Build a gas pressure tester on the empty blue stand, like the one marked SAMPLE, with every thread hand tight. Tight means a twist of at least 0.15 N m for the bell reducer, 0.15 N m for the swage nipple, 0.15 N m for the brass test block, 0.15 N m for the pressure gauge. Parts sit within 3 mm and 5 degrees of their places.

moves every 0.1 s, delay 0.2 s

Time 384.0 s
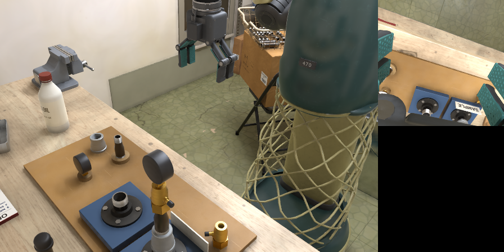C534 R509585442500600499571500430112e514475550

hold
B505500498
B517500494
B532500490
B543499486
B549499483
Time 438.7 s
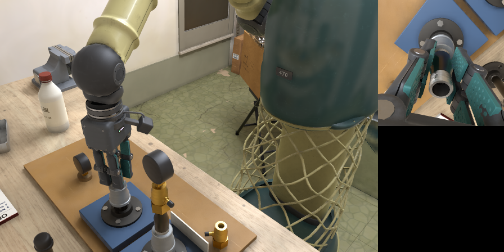C534 R461613381500600499463499407028e504500478

R501500500501487500500
R501500500501464500500
R499500501500449500500
R499500501500444499500e467510517
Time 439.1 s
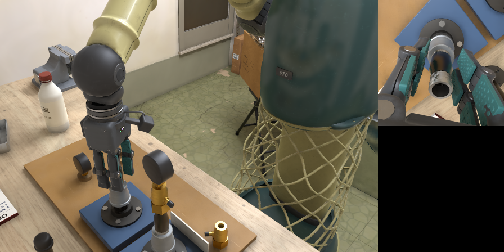C534 R462614381500600500478500403039e503500479

R500500501500442499500
R500500499500442499500
R501500500500442499500e471516514
R501500500499442500500
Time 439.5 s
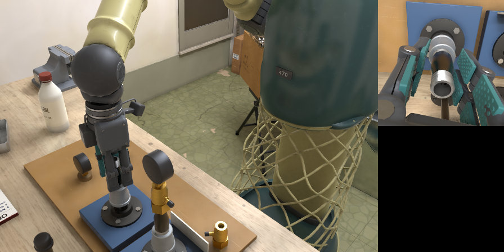C534 R461614381500600500558500419039e490504485

R500500501499442500500e472518513
R501499500500442500500
R500500499500443499500
R500500499500444499500e479520508
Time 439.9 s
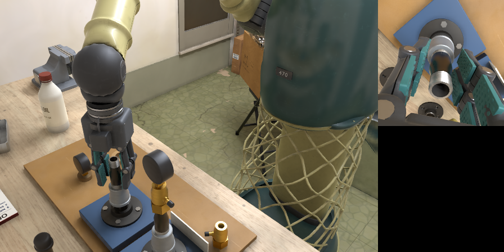C534 R461614381500600500598500482039e478511491

R500500500500445500500
R501500501500445500500e482519507
R501500500500445500500
R500501500500445500500
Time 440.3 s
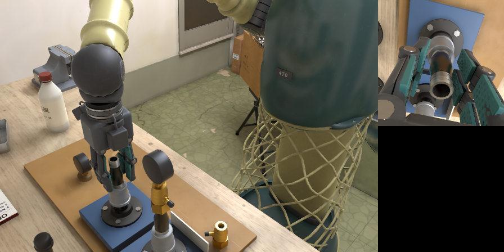C534 R461614381500600500572500569039e469519495

R500500500500445499500e485519505
R501500500500446499500
R500500500500447500500e488517504
R500500500500448500500
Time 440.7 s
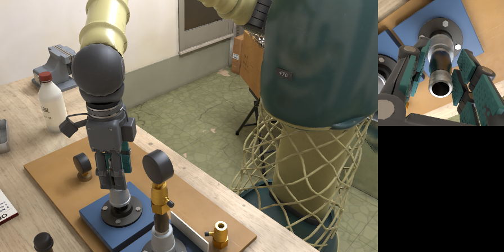C534 R461614381500600500508500600039e463527497

R500500500500448500500e490516503
R501500500500447500500
R501500500500447500500e491516503
R500499500500459499500
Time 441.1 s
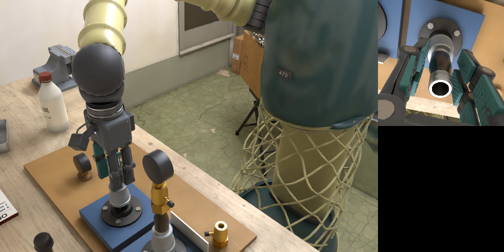C534 R461614381500600500428500569039e458533499

R500500500500480499500
hold
hold
hold
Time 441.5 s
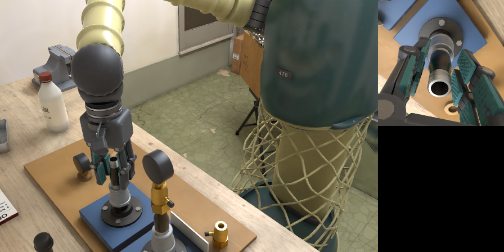C534 R461614381501600500404501528039e455538500

hold
R500500500500500500461
hold
hold
hold
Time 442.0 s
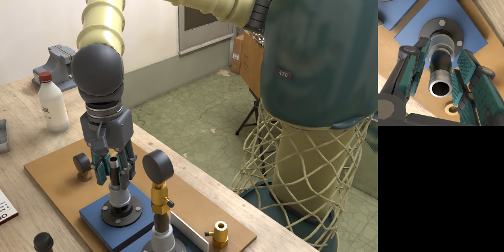C534 R461614381501600500404501528039e455538500

R500500500500504501500
R500500500500522501500
R500500500500542500500e506489498
R500500500500551501500
